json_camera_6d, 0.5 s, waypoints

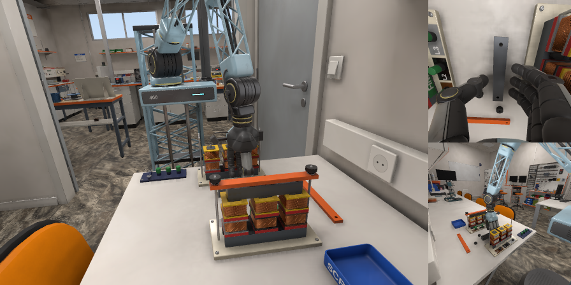R 97 110 751, 6 94 34, -11 -33 94, 45, tips 0 -36 175, 30 32 178, 0 32 178, -30 32 178. Camera 430, -6 -94 -34
{"arm": {"position": [0.097, 0.110, 0.751], "rotation": [-0.993, 0.092, -0.080, -0.107, -0.334, 0.936], "gripper": 0.045, "thumb": [0.000, -0.036, 0.175], "index": [0.030, 0.032, 0.178], "middle": [0.000, 0.032, 0.178], "ring": [-0.030, 0.032, 0.178]}}

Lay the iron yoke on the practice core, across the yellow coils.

{"arm": {"position": [0.099, 0.144, 0.763], "rotation": [-0.993, 0.092, -0.080, -0.107, -0.340, 0.934], "gripper": 0.046, "thumb": [0.000, -0.036, 0.176], "index": [0.030, 0.034, 0.178], "middle": [0.000, 0.034, 0.178], "ring": [-0.030, 0.034, 0.178]}}
